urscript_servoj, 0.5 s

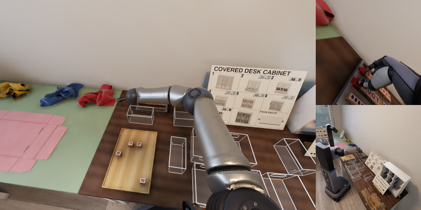R joints 92 22 62 69 47 61 -81, 671 -117 44, 19 -9 -98, 87 -45 21, 14, tips 12 21 105, 13 59 105, 5 36 62, -8 34 55. Torso joints 702. Base. Head -20 49. Camera 121 -27 612, 62 -22 -75, -34 -94 0
servoj([1.6046, 0.3753, 1.0873, 1.2121, 0.8214, 1.0691, -1.4171])
rq_move(209)
set_thumb([0.012, 0.021, 0.105])
set_index([0.013, 0.059, 0.105])
set_middle([0.005, 0.036, 0.062])
set_ring([-0.008, 0.034, 0.055])
set_torso([0.702])
set_base([0.000, 0.000, 0.0000])
set_head([-0.3488, 0.8556])

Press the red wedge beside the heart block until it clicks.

servoj([1.6544, 0.3957, 1.0922, 1.2587, 0.8514, 1.1022, -1.4393])
rq_move(76)
set_thumb([0.013, -0.011, 0.102])
set_index([0.013, 0.076, 0.105])
set_middle([0.005, 0.037, 0.062])
set_base([0.000, 0.000, 0.0004])
set_head([-0.3464, 0.8549])
